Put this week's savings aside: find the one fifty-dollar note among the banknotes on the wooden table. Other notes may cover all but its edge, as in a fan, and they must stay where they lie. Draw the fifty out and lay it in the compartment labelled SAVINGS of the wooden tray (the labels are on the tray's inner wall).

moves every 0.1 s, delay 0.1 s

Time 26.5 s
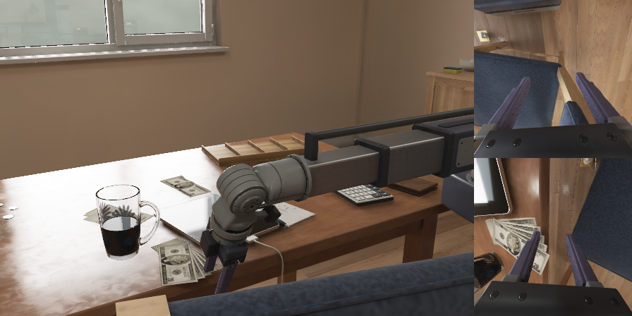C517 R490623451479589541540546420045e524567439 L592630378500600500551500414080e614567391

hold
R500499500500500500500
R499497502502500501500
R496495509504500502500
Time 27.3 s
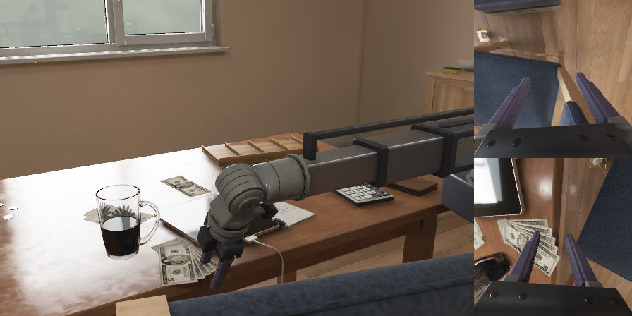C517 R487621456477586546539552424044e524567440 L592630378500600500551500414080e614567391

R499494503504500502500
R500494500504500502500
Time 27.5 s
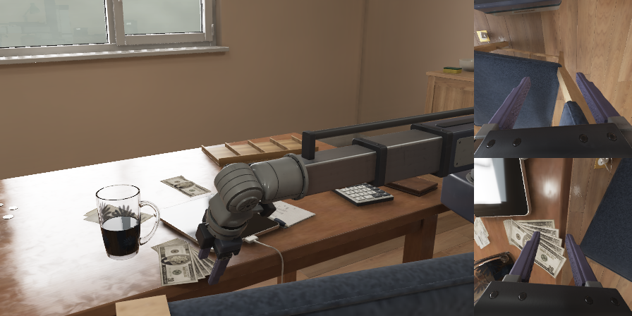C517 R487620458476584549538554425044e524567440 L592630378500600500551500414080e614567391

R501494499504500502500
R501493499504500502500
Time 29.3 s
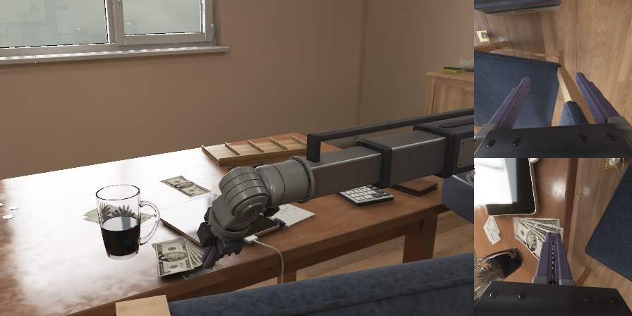C517 R487617458473579555536561429001e525567437 L592630378500600500551500414080e614567391

R500502502498500499500
R499504504497500499500
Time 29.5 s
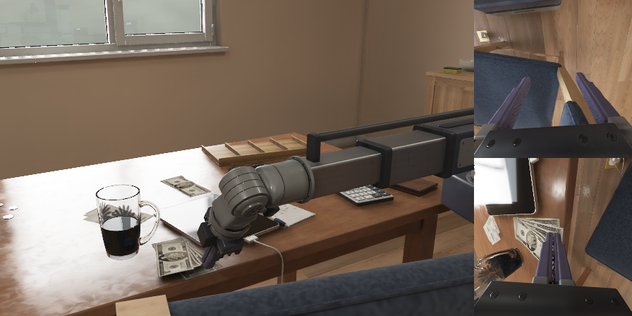C517 R487617458473579555536561429001e525567437 L592630378500600500551500414080e614567391

R496503509497500499500
R493501512
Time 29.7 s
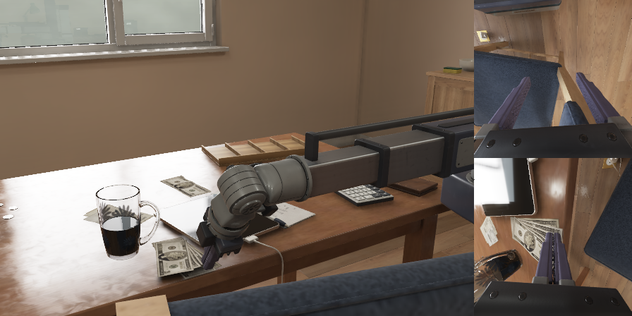C517 R486618459473581553536559428001e525567438 L592630378500600500551500414080e614567391

R493498513501500500500
R494494511504500501500
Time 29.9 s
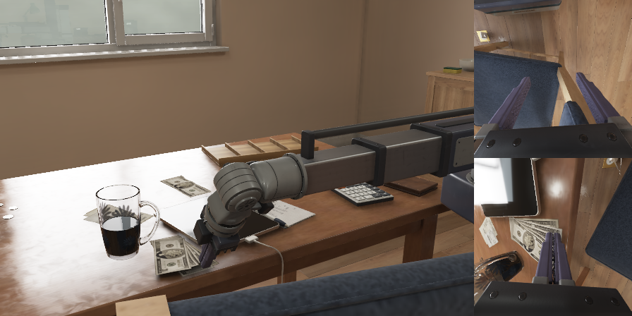C517 R484618462474581552536558427001e523567441 L592630378500600500551500414080e614567391

R497491507506500503500
R498489503507500504500
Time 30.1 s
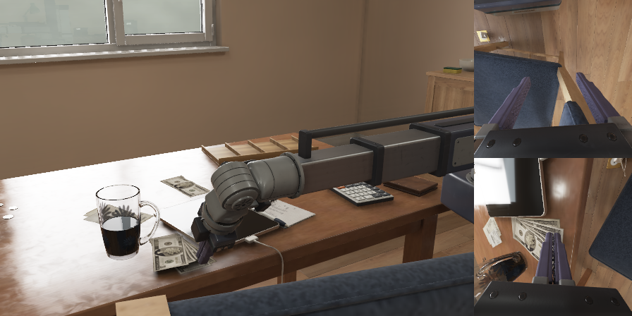C517 R483617464473579555536561429001e522567442 L592630378500600500551500414080e614567391

R500488501507500504500
R500489500506500503500
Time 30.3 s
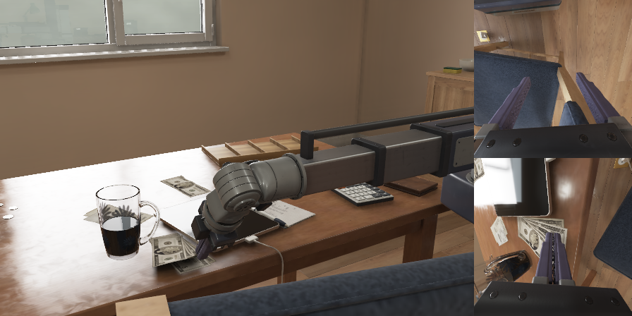C517 R483614464470575559534566433001e523567440 L592630378500600500551500414080e614567391

R500492501504500502500
R500496501502500501500
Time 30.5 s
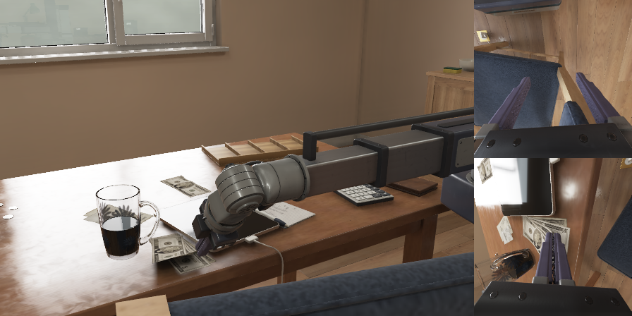C517 R483613464469573561533568435001e524567439 L592630378500600500551500414080e614567391

hold
hold
hold
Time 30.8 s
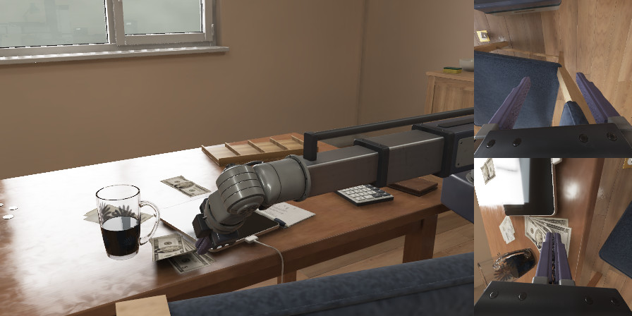C517 R483613464469572562533569435001e524567439 L592630378500600500551500414080e614567391

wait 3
R500496500 L500497500
R500490500e500491499 L500491500e500491500
R501481500e500484499 L500482500e500484500
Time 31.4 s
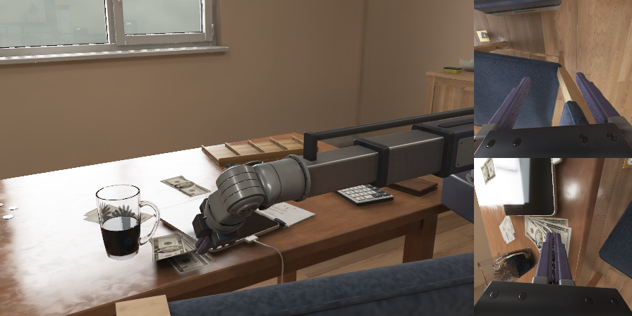C517 R483612464469572562533569435001e524567438 L592630378500600500551500414080e614567391

R501474500e501478499 L500475500e500478500
R500472500e500476499 L501473501e500476500
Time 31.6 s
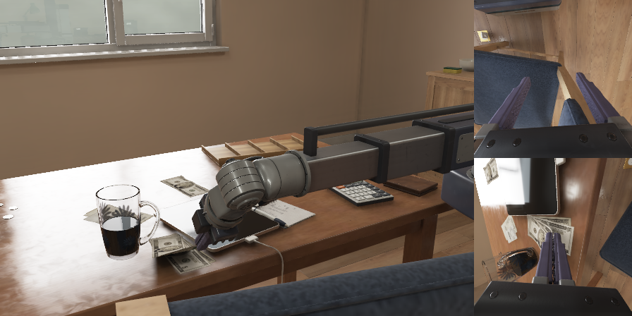C517 R483609464469572562532569436001e524564438 L592627378500600500551500414080e614564390

R500476500e499477500 L501476501e500477500
R500483500e500483501 L500482500e500483500
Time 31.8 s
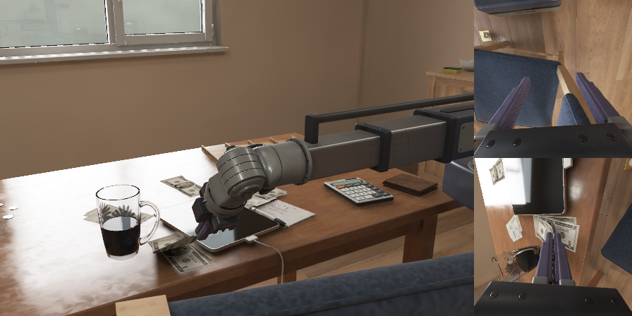C517 R483604464469572562532569436001e524559438 L592621378500600500551500414080e614559391

hold
hold
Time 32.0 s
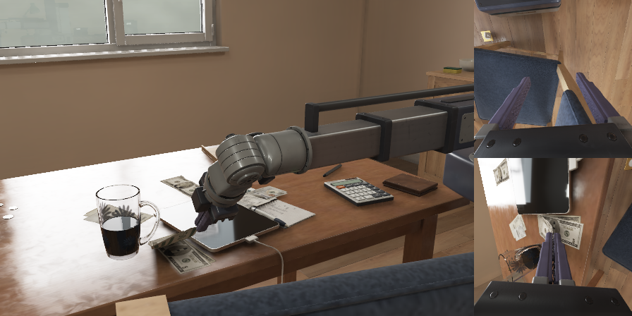C517 R483600464469572562533569435001e524555438 L592617378500600500551500414080e614555391

hold
hold
